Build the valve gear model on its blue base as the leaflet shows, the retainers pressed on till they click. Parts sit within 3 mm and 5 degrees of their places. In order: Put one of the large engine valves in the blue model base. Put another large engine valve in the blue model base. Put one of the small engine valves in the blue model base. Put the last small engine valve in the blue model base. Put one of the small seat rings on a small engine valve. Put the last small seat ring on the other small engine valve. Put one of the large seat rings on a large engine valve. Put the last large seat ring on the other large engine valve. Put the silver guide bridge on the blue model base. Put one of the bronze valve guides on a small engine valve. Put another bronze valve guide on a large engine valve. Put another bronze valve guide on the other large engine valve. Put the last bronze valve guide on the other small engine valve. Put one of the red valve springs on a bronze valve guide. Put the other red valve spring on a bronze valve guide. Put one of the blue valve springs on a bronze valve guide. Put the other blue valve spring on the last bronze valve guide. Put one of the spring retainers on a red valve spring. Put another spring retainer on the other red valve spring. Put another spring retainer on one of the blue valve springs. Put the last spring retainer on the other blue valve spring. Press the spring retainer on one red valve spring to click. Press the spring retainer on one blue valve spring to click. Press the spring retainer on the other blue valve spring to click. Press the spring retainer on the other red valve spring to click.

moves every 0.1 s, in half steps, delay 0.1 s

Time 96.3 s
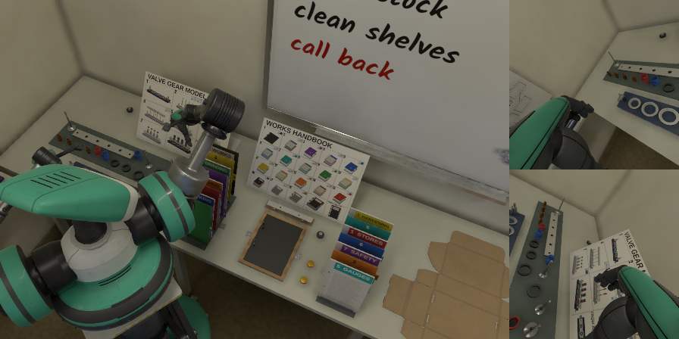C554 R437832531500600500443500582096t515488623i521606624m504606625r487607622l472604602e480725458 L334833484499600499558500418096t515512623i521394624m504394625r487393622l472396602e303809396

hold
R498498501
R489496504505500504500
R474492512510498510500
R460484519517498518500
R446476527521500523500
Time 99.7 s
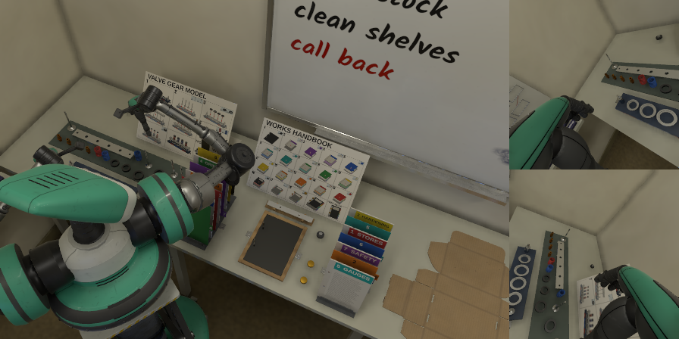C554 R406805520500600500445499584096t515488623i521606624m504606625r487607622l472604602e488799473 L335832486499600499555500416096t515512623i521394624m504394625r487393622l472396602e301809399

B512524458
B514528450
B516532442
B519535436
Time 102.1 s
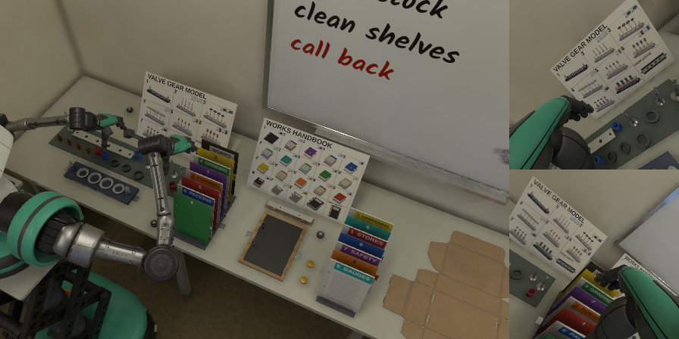C554 R440805480500600500546500589096t515488623i521606624m504606625r487607622l472604602e439799384 L375833524499600500454500411096t515512623i521394624m504394625r487393622l472396602e283809511

hold
hold
hold
hold
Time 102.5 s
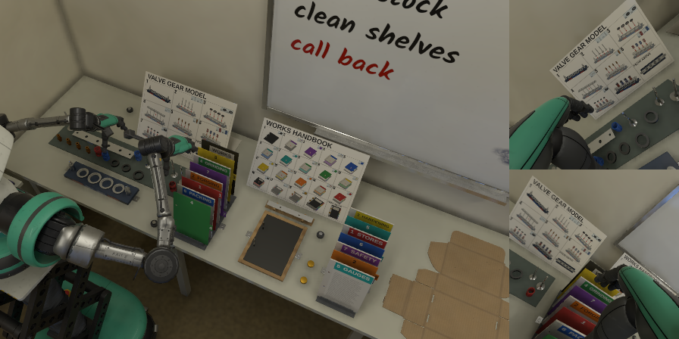C554 R440806479500600500546500589096t515488623i521606624m504606625r487607622l472604602e439799384 L376833524499600500454500411096t515512623i521394624m504394625r487393622l472396602e283809512

Le507524487
Le516548471
Le522558461
Le523556455
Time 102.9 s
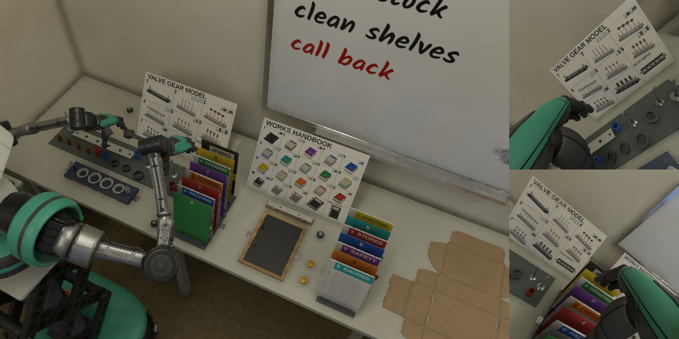C554 R440805479500600500546500589096t515488623i521606624m504606625r487607622l472604602e439799384 L375832524499600500454500411096t515512623i521394624m504394625r487393622l472396602e285814509

L500500500e526554452
Le524542457
hold
hold
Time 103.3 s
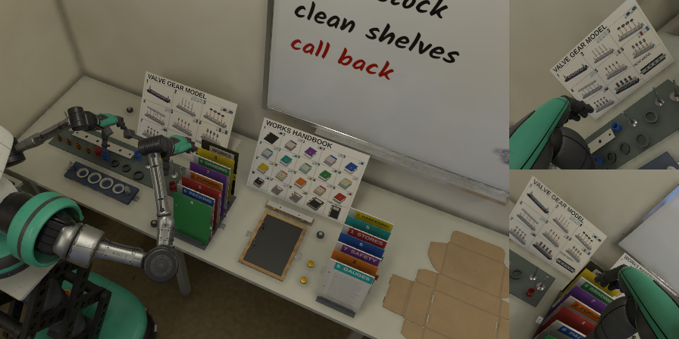C554 R440805479500600500546500589096t515488623i521606624m504606625r487607622l472604602e439799384 L376832524499600500454499411096t515512623i521394624m504394625r487393622l472396602e290825499

hold
Lm500501500
Li498500500m500515500r500508501l500501501
Li496500500m500547485r500538496l502520507
Li495500500m501556465r502563471l505552499
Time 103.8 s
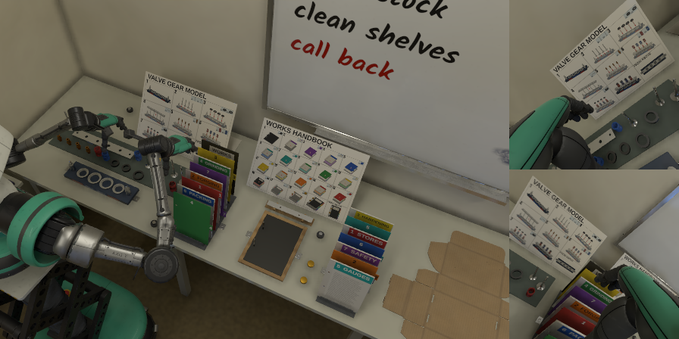C554 R440805479500600500546500589096t515488623i521606624m504606625r487607622l472604602e439799384 L375833524499600500454500411096t515512623i520394624m504403625r488398622l472397603e290825499

Lm502543453r502555450l507563472
Li498500500m502519463r502528451l505543452
Lr501506472
Ll500500481
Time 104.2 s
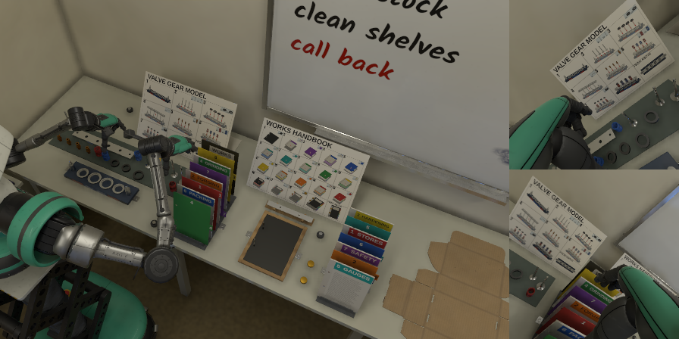C554 R440805479500600500546500589096t515488623i521606624m504606625r487607622l472604602e439799384 L375833524499600500454500411072t515512623i516396624m506455580r490460577l479461580e290825499

Lr500499497
Rm500499500 Lr500500498l501500498
Ri498500500m500485500r500492501l500498501
Ri496500500m500453485r500462496l502480507 Lr500500499
Ri495500500m501444465r502437471l505448498
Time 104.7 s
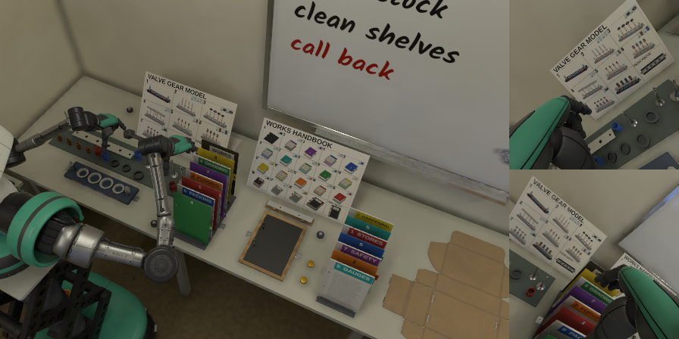C554 R440805479500600500546500589096t515488623i521606624m504603625r488605622l472604602e439799384 L376833524499600500454500411072t515512623i516394624m506457575r490460566l479461560e290825499

Ri496500500m502457453r502445450l507437471
Rm502481463r502472451l505457452
Rr501495471l503485462
Rl500501483
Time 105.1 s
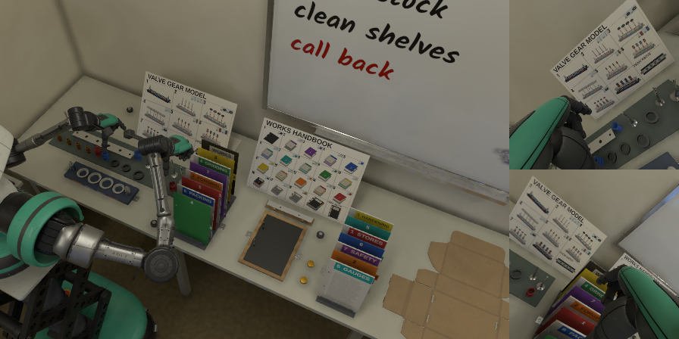C554 R440805479500600500546500589072t515488623i516605624m506545580r490540577l479538579e439799384 L376833524499600500454500411072t515512623i516394624m506457575r490460566l479461560e290825499

Rl500501496
R500504504500502500500t500505501i500490501r500500499l500501497 L496502505t500495501i500505501
R498510513500506500500t500511502i500484501r500500499 L486506512t500489501i500511501e481498508
R495522528502514499500t500511501i500484497 L472512524t500489501i500511501e465500510
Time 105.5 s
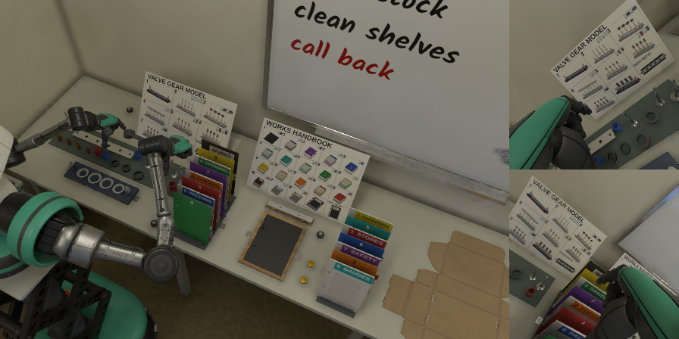C554 R440806480500600500546500589070t515489623i515603624m506543575r490540567l478539562e439799384 L375833524499600500454500411070t515511623i516396624m506457575r490460566l479461560e290825499

R493536545502520499500t500511500i500487489 L458520539502500499500t500489500i499513496e452506508
R491548562504526498500t500510495i501488483 L445528553t500490495i499514488
R487556573504532495500t500511488i501490486 L432534564502498499500t500488487i501514483
R488560577504536495500t501512483i501490493 L428536569t500488483i501510486
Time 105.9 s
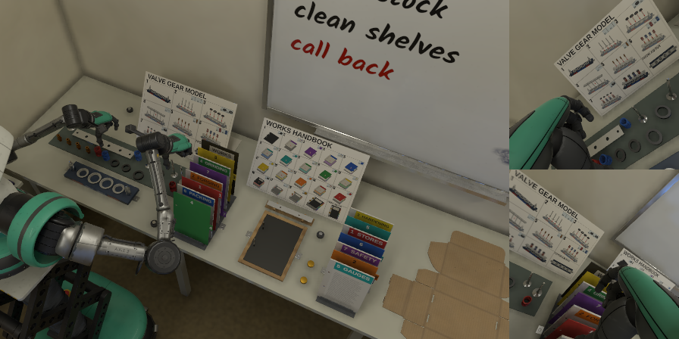C554 R439813489501600502559498581044t515503624i516581615m506543575r490540566l478539560e438805394 L367837532499600501454500411046t515497624i515414621m506457575r490460566l479461560e280826501

R488562577504536495500t501510486i501491498 L426538570501500497500t501491486i502509493
R488566575503536496500t501511492i501495500 L425538571504500498500t501489493i501509499
R490570569503532496500t500510497i500496500 L425536568t501490498i501505500
R490580558503526496500t500504499i501495499m500500499r500500499l500500499 L425536568502498499500t500495499i500504500
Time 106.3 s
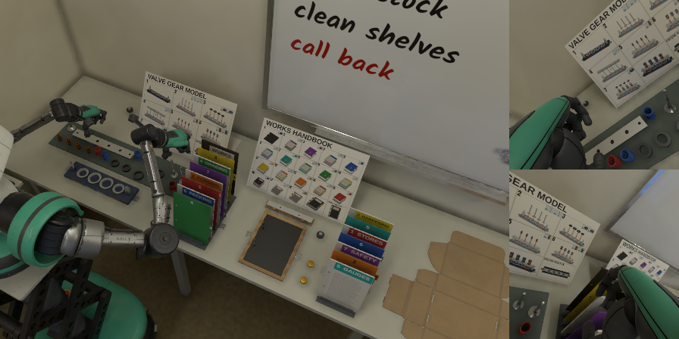C554 R437827505504600503578495563024t517517607i517570607m506543575r490540566l478539560e432813411 L351845548500600502454502411025t516483607i517428607m506457575r490460566l479461560e264828500

R494590544503522496500t500498500i500499500r501500500 L426536570e442488493
R497598531503516496500t501500500r500500501 L426536570504498498500e447486495
R497604524504510498500t500503500r500500501 L426536570t500499500e453488494
R497604515502508499500t500504499i500496499r500500499 L427538567e460488494
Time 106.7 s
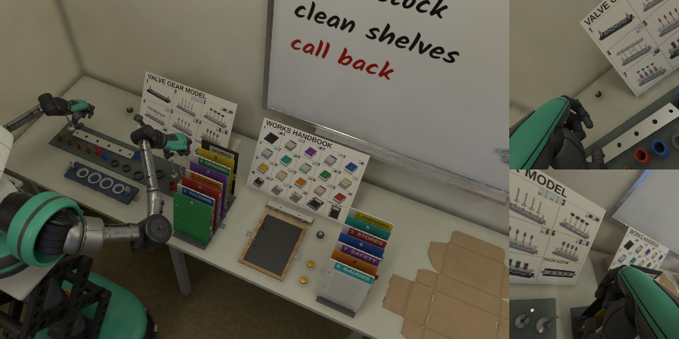C554 R436846516507600503587493549020t517521606i517568607m506543574r490540566l478539559e425819420 L335853563501600504455504411018t516477606i517431608m506457575r490460566l479461560e252825498

R498592513502506499500t500509497i501490496m500500497r500500497l501500498 L427536567502500499500
R500572509502504499500t500501500i500499500m500500501r500500499l501500500 L426538570504500498500i500503499m500500499r500500499l500500499
R498550505502504499500i499504501m500500501r500500501 L426538570t501499500i500500501r501500500
R501528502 L430534563504498498500i500499500
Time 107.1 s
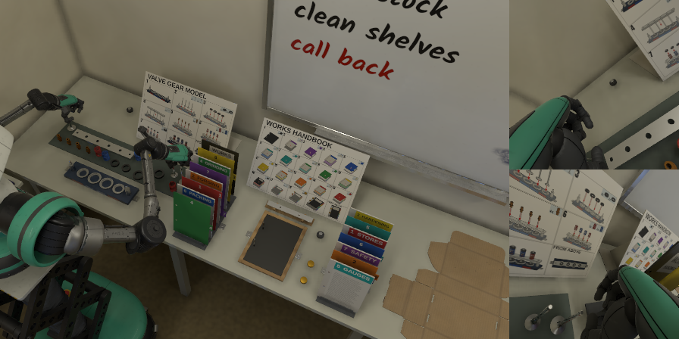C554 R435865519507600503589492545009t517528605i518562605m506543572r490540564l479539558e420825421 L319861578502600505455505411017t516476606i517432607m506457574r490460566l479461560e245823497

L439528556r500500501
R502502499 L451524545m500500501
L469516531
L484508516
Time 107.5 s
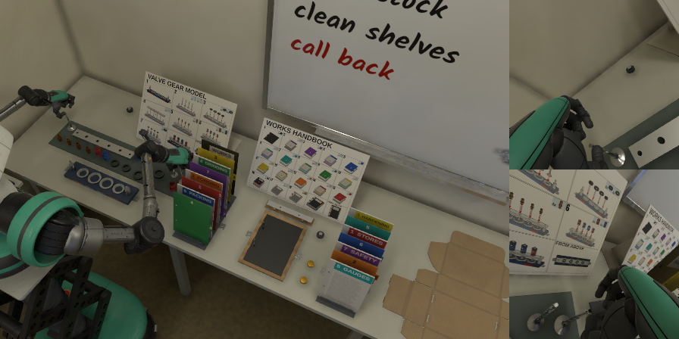C554 R435869519508600504589491544015t517525606i517569607m506543574r490540566l479539559e419826421 L306868590502600506456506410016t517475606i517431607m506457574r490460566l479461559e244821498

L494502506
L498500501
hold
hold
hold
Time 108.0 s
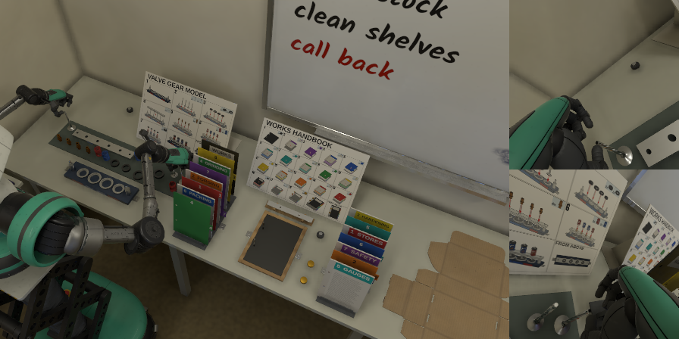C554 R435869519508600504589491544016t517525606i517569607m506543574r490540566l479539559e418826421 L304869593502600506456507410016t517475606i517431607m506457575r490460566l479461559e244821499

L496510497502500499500t500498500i500503500
L492520498503498501500t500495500i500505500
L493524499
L497524499i501505500
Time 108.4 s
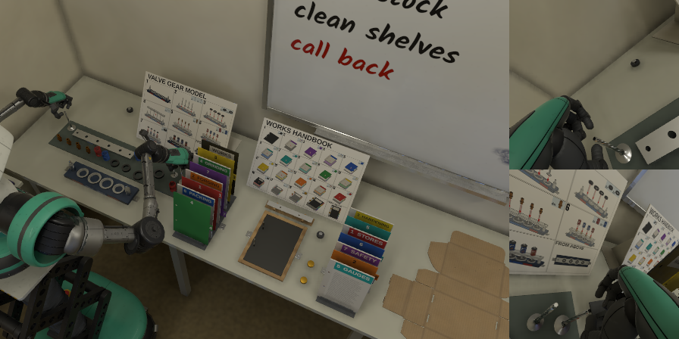C554 R435869519508600504589491544016t517525606i517569607m506543574r490540566l479539559e419826421 L303872593502600507457507410012t517472606i517434608m506457575r490460566l479461559e243822498

L499518498i501505500
L502508499t500499500i501505500
L502502499t500498500i500505500
Lt500497500i500505500
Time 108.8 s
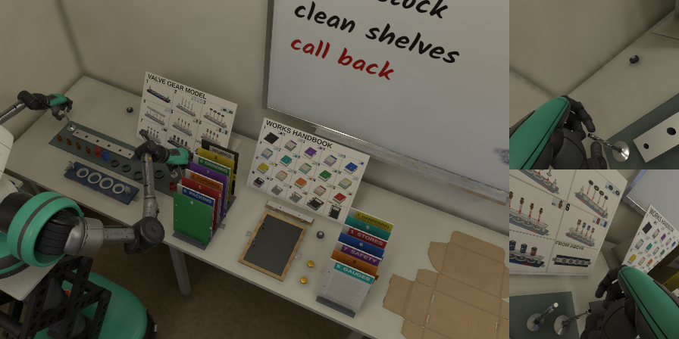C554 R435869519508600504589491544016t517525606i517569607m506543574r490540566l479539559e419826421 L303875593502600507457507410006t517470606i518440608m506457575r490460566l479461559e244823497

L500500500t500496500i500505500
Lt500496500i501505500
Lt500496500i501505500
Lt500497500i501505500
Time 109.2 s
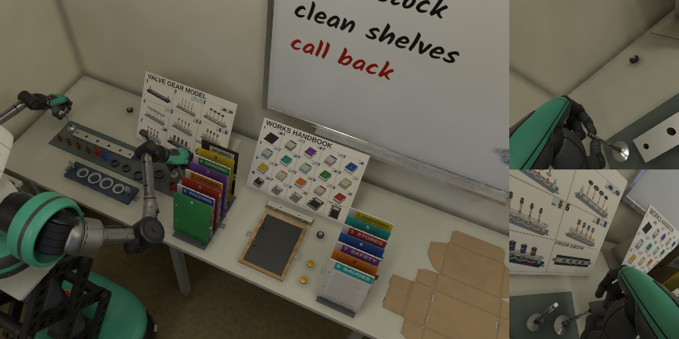C554 R435869519508600504589491544016t517525606i517569607m506543574r490540566l479539559e419826421 L303875593502600507457507410000t517465606i519445608m506457575r490460566l479461559e244823497

Lt500500499i500501499m500500499r500500499
Lt500498498i500503497m500500497r500500497l500499498
Lt501497497l501500497
Lt501495498i501505498m500500497r500500497l501499497
Lm500500497r500500497l501499498
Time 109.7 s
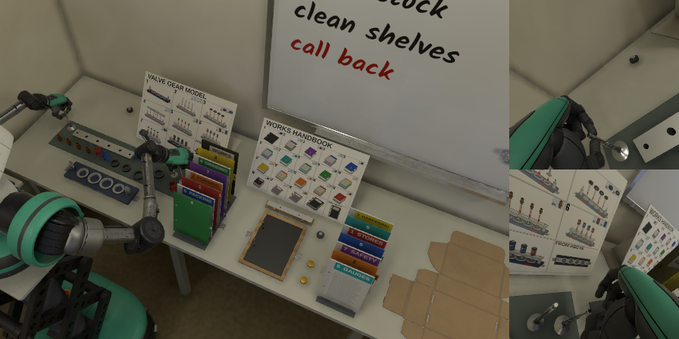C554 R435869519508600504589491544016t517525606i517569607m506543574r490540566l479539559e419826421 L303876593502600507457507410000t518465606i519447607m506457572r490460564l479461557e244823497

L501488497m500500497r500500497l501500498
L503478494t500495498m500500497r500500497l500500498
L511468483498502501500m500500497r500500497l500500498
L521462468496504502500
